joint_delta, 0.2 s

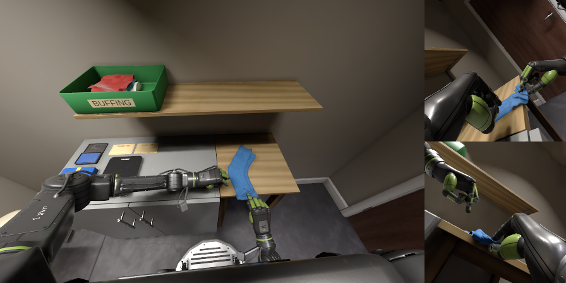R joints -21 32 -45 89 -127 -70 147, 317 -186 804, 94 9 -34, 34 -3 94, 0, tips 15 41 125, 15 60 127, 6 44 70, -10 40 62, -21 39 56. L joints 57 30 -105 91 25 21 28, 368 -91 857, 7 -68 -73, -5 73 -69, 0, tips 21 -44 80, 18 -46 124, 6 -43 74, -10 -40 66, -22 -38 60. Torso joints 474. Base. Camera 99 -7 1441, 67 -5 -74, -8 -100 0

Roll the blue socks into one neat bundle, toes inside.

R495504503512508513490501t501514495i503482494m500500497r500500497l500500498 Lt500499501i500499501m500500500r500500500l500500500 B500500500
